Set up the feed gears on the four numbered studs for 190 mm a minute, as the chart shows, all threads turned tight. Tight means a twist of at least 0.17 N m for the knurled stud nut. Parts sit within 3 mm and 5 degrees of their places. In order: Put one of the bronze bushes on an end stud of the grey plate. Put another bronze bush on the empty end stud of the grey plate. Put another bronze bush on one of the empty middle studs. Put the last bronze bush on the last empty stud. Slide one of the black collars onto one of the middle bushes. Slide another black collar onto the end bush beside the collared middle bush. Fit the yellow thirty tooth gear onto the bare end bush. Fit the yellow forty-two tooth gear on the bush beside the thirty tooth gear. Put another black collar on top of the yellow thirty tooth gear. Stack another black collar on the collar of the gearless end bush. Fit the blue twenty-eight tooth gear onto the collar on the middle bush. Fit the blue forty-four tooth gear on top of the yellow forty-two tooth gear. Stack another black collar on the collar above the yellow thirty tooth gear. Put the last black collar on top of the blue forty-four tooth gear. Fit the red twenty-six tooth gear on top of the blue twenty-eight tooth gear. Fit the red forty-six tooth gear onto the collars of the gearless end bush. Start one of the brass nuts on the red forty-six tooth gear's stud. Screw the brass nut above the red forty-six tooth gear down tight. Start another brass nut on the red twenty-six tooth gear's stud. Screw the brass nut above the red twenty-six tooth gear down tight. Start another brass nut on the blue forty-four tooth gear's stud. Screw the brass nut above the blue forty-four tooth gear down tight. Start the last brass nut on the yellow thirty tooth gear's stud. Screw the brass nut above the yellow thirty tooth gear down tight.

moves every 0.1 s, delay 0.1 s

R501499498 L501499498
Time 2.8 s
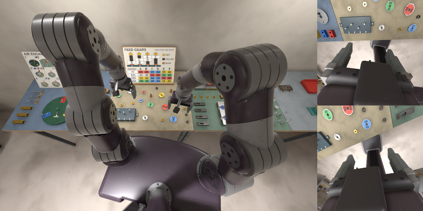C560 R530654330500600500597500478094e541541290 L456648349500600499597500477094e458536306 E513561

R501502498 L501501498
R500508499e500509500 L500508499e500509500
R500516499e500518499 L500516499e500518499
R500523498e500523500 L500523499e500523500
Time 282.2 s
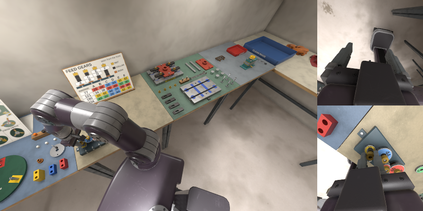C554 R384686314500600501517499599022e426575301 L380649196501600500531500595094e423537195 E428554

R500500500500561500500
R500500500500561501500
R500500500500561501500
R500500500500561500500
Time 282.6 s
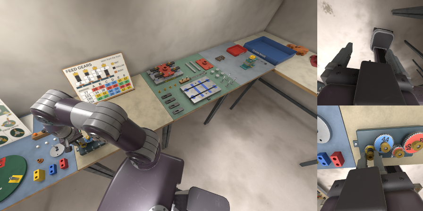C554 R384686314500600500580500559022e425575301 L380649196501600500531500595094e423537195 E428554

R500500500500561500500
R500500500500560501500
R501500500500560501500
R501500500500561500500
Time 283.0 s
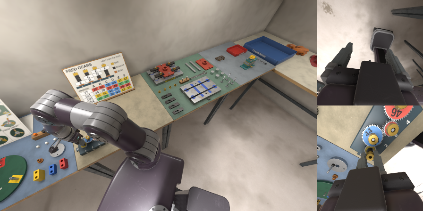C554 R384686314500600500597500476022e425575301 L380649196501600500531500595094e423537195 E428554

R501500500500561500500
R501500500500561501500
R501500500500557501500
R501500500500536500500
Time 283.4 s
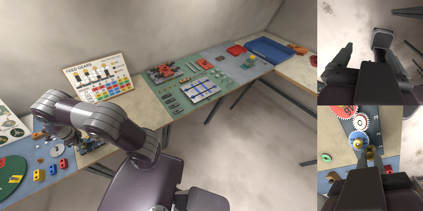C554 R384686314500600500533500406022e426575301 L380649196501600500531500595094e423537195 E428554

R501500500500514500500
hold
hold
R501500500500475500510
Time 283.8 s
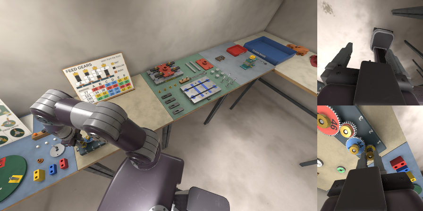C554 R384686314500600500501500400022e426575301 L380649196501600500531500595094e423537195 E428554

R501500500500450500506
R501500500500439500500
R501499500500439500500
R501499500500440500500
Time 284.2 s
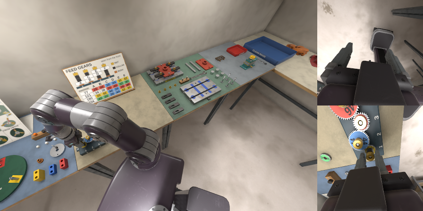C554 R384686314500600500554500416028e425575301 L380649196501600500531500595094e423537195 E428554

R501499500500440500500
R501499500500439500500
R501499500500439500500
R501499500500439500500
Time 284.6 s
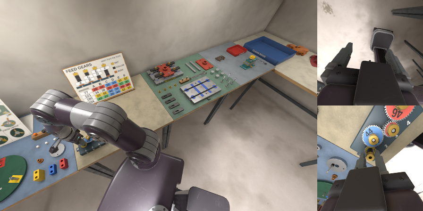C554 R384686314500600500599500488028e425575301 L380649196501600500531500595094e423537195 E428554

R501499500500439500500
R501499500500439500500e503503500 Le499500501
R501499500500440500500
R501499500500440500500
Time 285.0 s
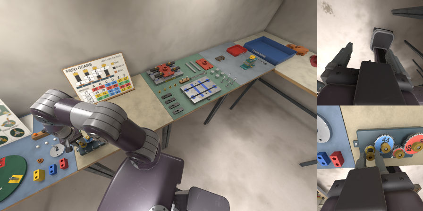C554 R384686314500600500572500569028e426575301 L380649196501600500531500595094e423537195 E428554

R501499500500439500500
R501499500500439500500
R501499500500440500500
R501500500500440500500
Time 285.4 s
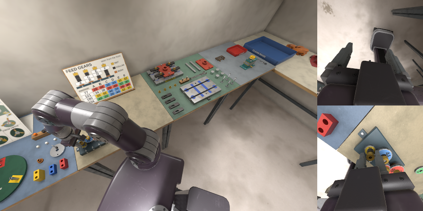C554 R384686314500600500493500600028e426575301 L380649196501600500531500595094e423537195 E428554

R501500500500439500500
R501499500500439500500
R501499500500439500500
R502499500500439500500
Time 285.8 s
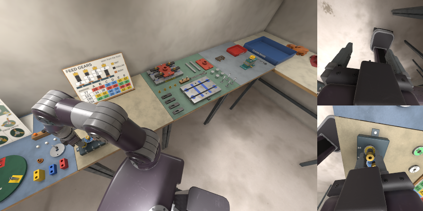C554 R384686314500600500419500558028e426575301 L380649196501600500531500595094e423537195 E428554

R501499500500440501500
R501499500500440501500
R501499500501439500500
R501499500501439500500
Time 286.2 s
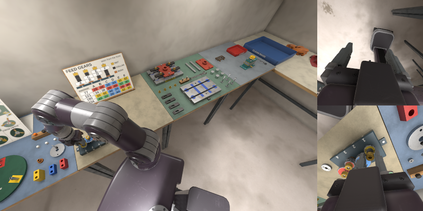C554 R384686314500600500401500486028e426575301 L380649196501600500531500595094e423537195 E428554

R501499500500448500472
R501499500500488500500
R501499500500532501500
R501500500500556501500
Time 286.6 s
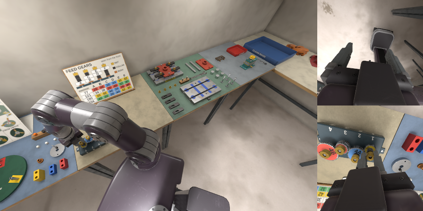C554 R384686314500600500435501424022e426575301 L380649196501600500531500595094e423537195 E428554

R501500500499561500500
R501500500499561500500
R501500500500561500500
R501500500500561500500
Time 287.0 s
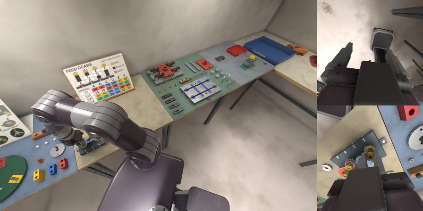C554 R384686314500600500400500497022e426575302 L380649196501600500531500595094e423537195 E428554

R501500500500561500500
R501500500500561500500
R501500500500560500500
R501500500500560500500
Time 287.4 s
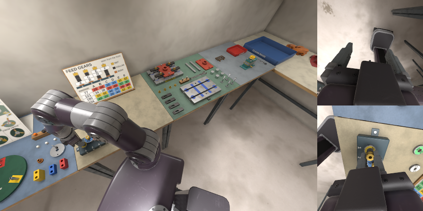C554 R384686314500600500435500576022e426575302 L380649196501600500531500595094e423537195 E428554

R501500500500561500500
R501500500500561500500
R501500500500561500500
R501500500500561500500
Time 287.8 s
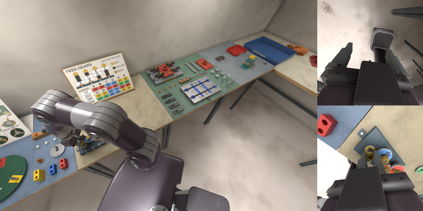C554 R384686314500600500516500599022e426575301 L380649196501600500531500595094e423537195 E428554

R501500500500561500500
R501500500500560500500
R501500500500560500500
R501500500500561500500
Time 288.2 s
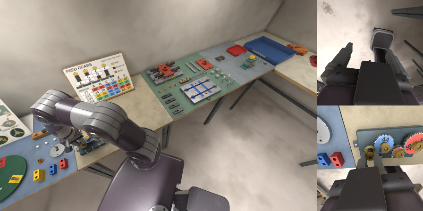C554 R384686314500600500586500550022e425575302 L380649196501600500531500595094e423537195 E428554

R501500500500561500500
R501500500500561500500
R501500500500561500500
R501500500500560500500
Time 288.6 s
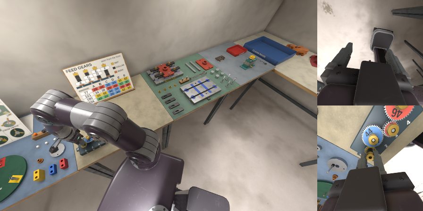C554 R384686314500600500594500465022e425575302 L380649196501600500531500595094e423537195 E428554

R501500500500560500500
R501500500500561500500
R501500500500557500500
R501500500500536500500
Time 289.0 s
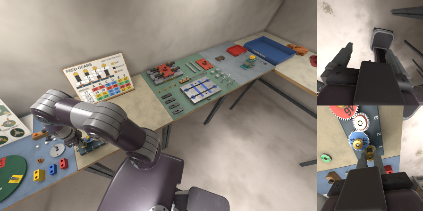C554 R384687314500600500533500406022e425575302 L380649196501600500531500595094e423537195 E428554

R501500500500514500500
hold
hold
R501500500500475500510
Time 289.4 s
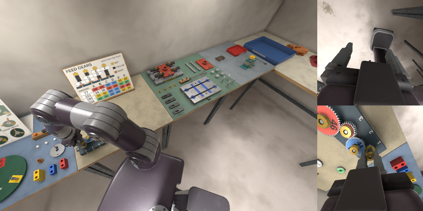C554 R384687314500600500501500400022e425575302 L380649196501600500531500595094e423537195 E428554

R501500500500451500506e502503499 Le499501500
R500499500500440500500
R500498500500439500500
R501499500500439500500
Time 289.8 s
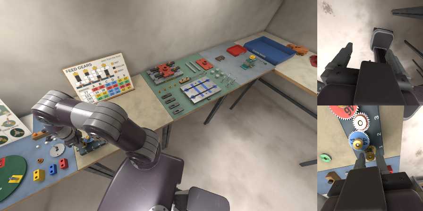C554 R384687314500600500554500416032e426576301 L380649196501600500531500595094e423537195 E428554

R502500500500439500500
R501499500500439500500
R501499500500439500500
R501499500500439500500
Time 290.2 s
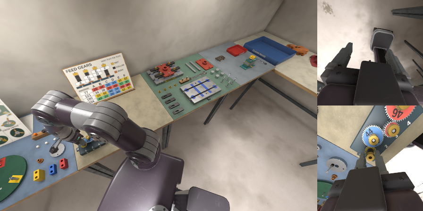C554 R384687314500600501597500477028e426575301 L380649196501600500531500595094e423537195 E428554

R501499500500440500500
R501499500500440500500
R501499500500439500500
R501500500500439500500
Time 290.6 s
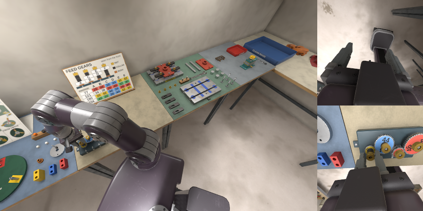C554 R384687314500600501573500569028e426575301 L380649196501600500531500595094e423537195 E428554

R501500500500440500500
R501499500500440500500
R501499500500439500500
R501499500500439500500
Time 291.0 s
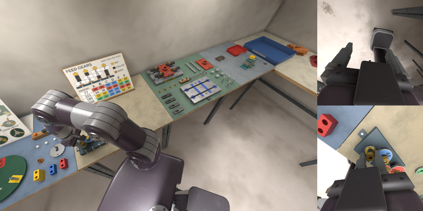C554 R384687314500600500504500600028e426575301 L380649196501600500531500595094e423537195 E428554

R501499500500439500500
R501499500501439500500
R501499500501439500500
R501499500500440500500
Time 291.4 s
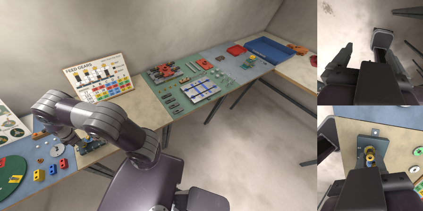C554 R384687314500600500419500558028e426575301 L380649196501600500531500595094e423537195 E428554

R502499500500440500500
R502499500500440500500
R501499500500439500500
R500500500500439500500
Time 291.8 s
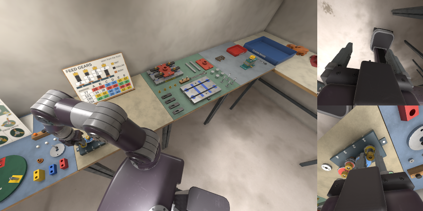C554 R384687314500600500403500475028e426575301 L380649196501600500531500595094e423537195 E428554

R501499500500447501472
R501499500500488501500
R501499500500533500500
R501499500500556500500
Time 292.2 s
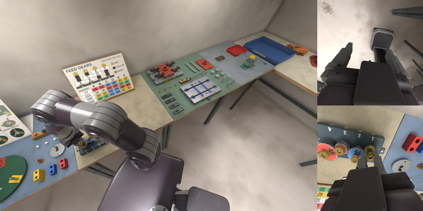C554 R384687314500600500435500424022e426575301 L380649196501600500531500595094e423537195 E428554

R501499500500561500500
R501499500500561500500
R501499500500561500500
R501499500500561500500
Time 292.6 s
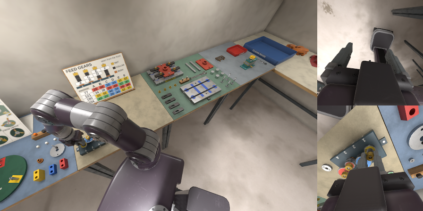C554 R384687314500600500400500497022e425575301 L380649196501600500531500595094e423537195 E428554

R501499500500561500500
R501499500500560500500
R501499500500560500500
R501499500500561500500
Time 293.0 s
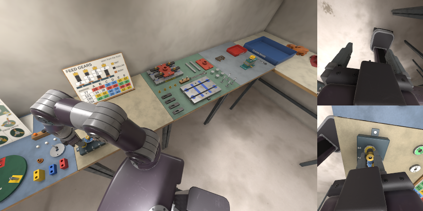C554 R384687314500600500434500575022e425575302 L380649196501600500531500595094e423537195 E428554

R501499500500561500500
R501499500500561500500
R501499500500561500500e503503499 Le499501500
R501499500500560500500
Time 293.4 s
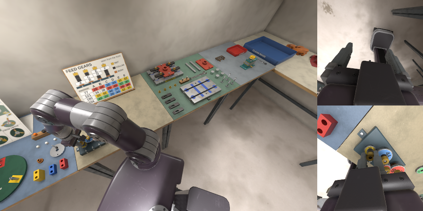C554 R384687314500600500505500600022e425575302 L380649196501600500531500595094e423537195 E428554

R501499500500560500500
R501499500500561500500
R501499500500561500500
R501499500500561500500
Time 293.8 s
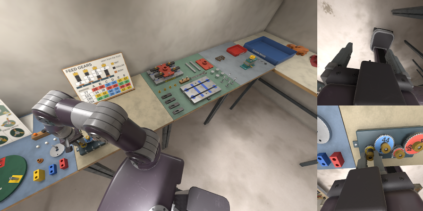C554 R384687314500600500586500550022e426576301 L380649196501600500531500595094e423537195 E428554

R501499500500561500500
R501499500500561500500
R501499500500560500500
R501499500500560500500
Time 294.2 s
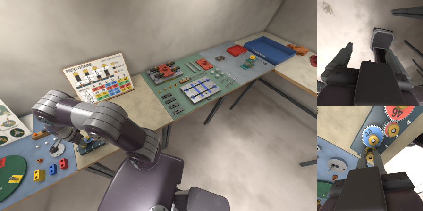C554 R384687314500600500594500465022e426576301 L380649196501600500531500595094e423537195 E428554

R501499500500561500500
R501499500500561500500
R501499500500557500500
R501499500500536500500
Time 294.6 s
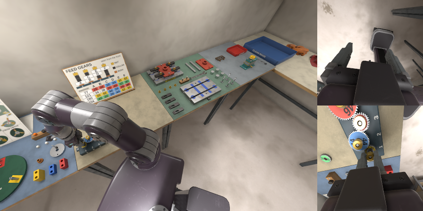C554 R384687314500600500533500406022e426575301 L380649196501600500531500595094e423537195 E428554

R501499500500514500500
hold
hold
R501499500500475500510
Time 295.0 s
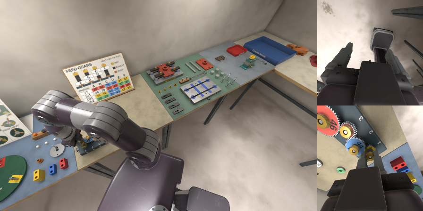C554 R384687314500600500501500400022e426575301 L380649196501600500531500595094e423537195 E428554

R501499500500451500506
R501499500500440500500
R501499500500440500500
R501499500500439500500
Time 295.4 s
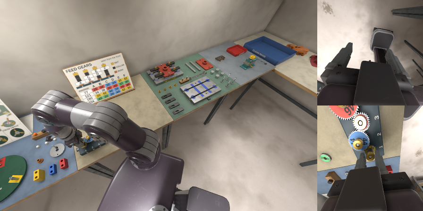C554 R384687314500600500554500416028e426575301 L380649196501600500531500595094e423537195 E428554

R501499500500439500500
R501499500500439500500
R501499500500440500500
R501499500500440500500
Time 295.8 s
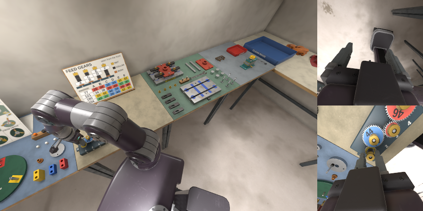C554 R384687314500600500599500488028e426575301 L380649196501600500531500595094e423537195 E428554

R501499500500439500500
R501499500500439500500
R501499500500439500500
R501500500500440500500
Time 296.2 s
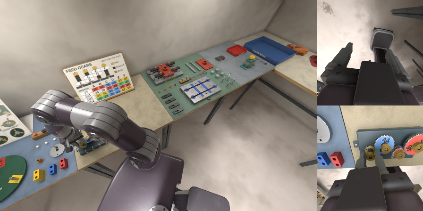C554 R384687314500600500572500569028e426575301 L380649196501600500531500595094e423537195 E428554

R502500500500440500500
R501499500500439500500
R501498500500439500500
R501499500501439500500
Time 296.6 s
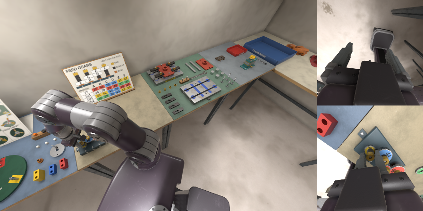C554 R384687314500600500493500600028e426575302 L380649196501600500531500595094e423537195 E428554

R501499500501439501500
R501499499500440500500
R501499500500440500500
R501499500500439500500
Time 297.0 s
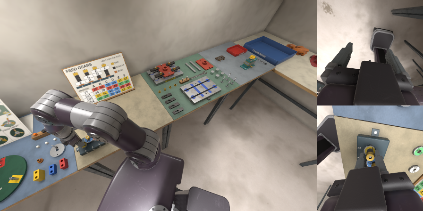C554 R384687314500600500419500558028e425575301 L380649196501600500531500595094e423537195 E428554

R501499500500439500500
R501499500500439500500
R501499500500440501500
R501499500500440501500
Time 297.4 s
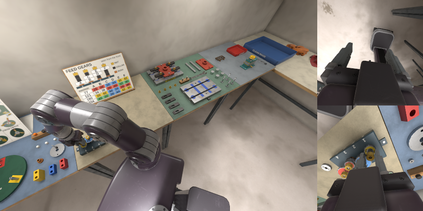C554 R384687314500600500403500474028e425575301 L380649196501600500531500595094e423537195 E428554

R501499500500447500472
R501499500500488500500
R501499500500533500500
R500499500500556500500
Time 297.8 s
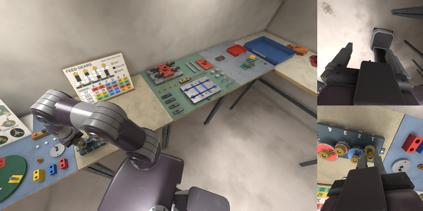C554 R384687314500600500435500424022e425575301 L380649196501600500531500595094e423537195 E428554

R500499500500561500500
R500499500500561500500
R501499500500561500500
R501499500500560500500
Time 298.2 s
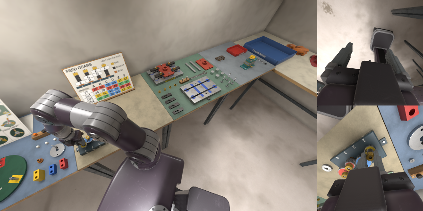C554 R384687314500600500400500498022e425575302 L380649196501600500531500595094e423537195 E428554

R501499500500560500500e503503499 Le499500501
R501499500500561500500
R501499500500561500500
R501499500500561500500
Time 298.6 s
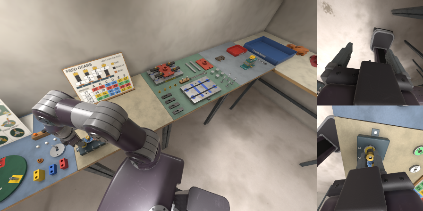C554 R384687314500600500434500575022e426576301 L380649196501600500531500595094e423537195 E428554

R501499500500561500500
R501499500500561500500
R501499500500560500500
R501500500500560500500
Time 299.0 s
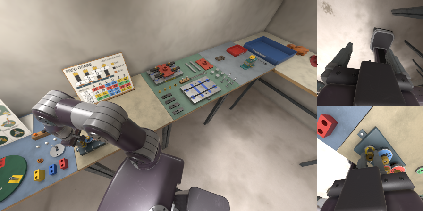C554 R384687314500600500506500600022e426576301 L380649196501600500531500595094e423537195 E428554

R501500499500561500500
R501500499500561500500
R501500499500561500500
R501500499500561500500
